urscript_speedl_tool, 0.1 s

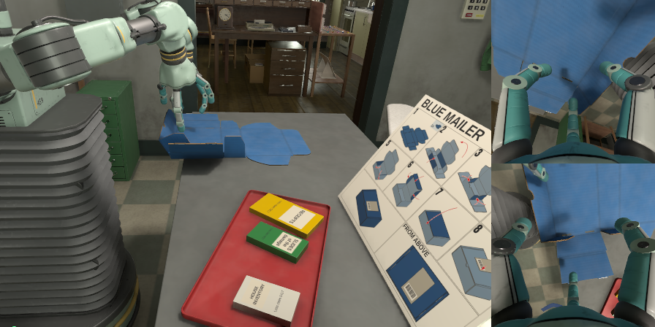R -150 314 896, 8 94 34, 86 11 -50, 135, tips 0 -75 147, 65 38 147, -65 38 147. L -175 380 1077, 4 100 -5, -43 -3 -90, 80, tips 0 54 148, 40 -23 149, -39 -23 149. Base. Camera 1308, 2 47 88, 100 -4 0

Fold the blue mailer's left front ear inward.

speedl(in_tool([0.075, -0.023, 0.051, -0.25, -0.52, -0.03]), a=5) # right
rq_move(9) # right
set_thumb([0.000, 0.000, 0.000]) # right
set_index([0.000, 0.000, 0.000]) # right
set_middle([0.000, 0.000, 0.000]) # right
speedl(in_tool([-0.129, -0.008, -0.056, -0.51, 0.65, 0.22]), a=5) # left
rq_move(97) # left
set_thumb([0.000, -0.036, -0.004]) # left
set_index([-0.067, 0.033, 0.004]) # left
set_middle([0.073, 0.034, 0.001]) # left
set_base([0.000, 0.000, 0.00])
